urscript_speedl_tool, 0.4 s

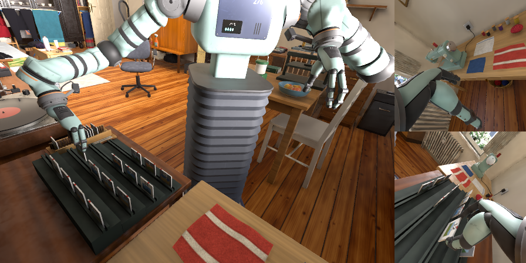R -312 347 453, -1 100 0, 77 1 -63, 30, tips 13 9 104, 13 67 105, 5 36 56. L 312 157 462, 0 100 0, -13 0 99, 81, tips 13 10 103, 18 -89 104, 3 -90 105. Base. Camera 1217, 4 52 85, 100 -7 0

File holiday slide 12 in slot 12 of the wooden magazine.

speedl(in_tool([0.057, -0.169, -0.012, 0.17, 0.00, 0.01]), a=5) # right
rq_move(208) # right
set_thumb([0.000, 0.000, 0.000]) # right
set_index([0.000, 0.000, 0.000]) # right
set_middle([0.000, 0.003, -0.002]) # right
speedl(in_tool([0.000, 0.000, 0.000, 0.00, 0.00, 0.00]), a=5) # left
rq_move(0) # left
set_thumb([0.000, 0.000, 0.000]) # left
set_index([0.000, 0.000, 0.000]) # left
set_middle([0.000, 0.000, 0.000]) # left
set_base([0.000, 0.000, 0.000])
